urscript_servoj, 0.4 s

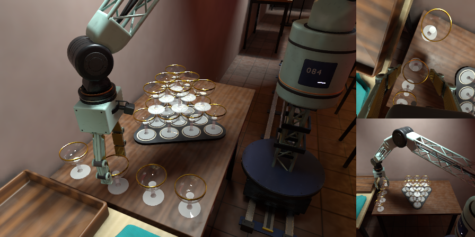R joints 34 70 64 0 47 41, 854 -557 105, 0 0 -100, -97 -25 0, 106. Torso joints 244. Base. Camera 1268 -163 647, -75 -33 -57, -40 92 0
servoj([0.5954, 1.2163, 1.1155, 0.0018, 0.8162, 0.7173])
rq_move(101)
set_torso([0.244])
set_base([0.000, 0.000, 0.0000])

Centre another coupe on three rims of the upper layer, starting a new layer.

servoj([0.5949, 1.2170, 1.1236, -0.0020, 0.8002, 0.7204])
set_base([0.000, 0.000, 0.0002])
